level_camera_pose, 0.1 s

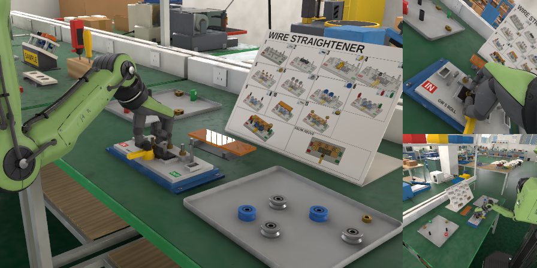R -107 388 945, 0 100 -1, 71 0 70, 9, tips 17 29 107, 18 62 108, 7 45 63, -10 43 56. Base. Camera 423, 0 35 94, 100 -1 0
R473597486500600499571500570009t500500500i500500500m500500500r500500500 B500500500

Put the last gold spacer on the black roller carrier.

R473597486500600499571500570010t500499499i499503500m500498507r500499505
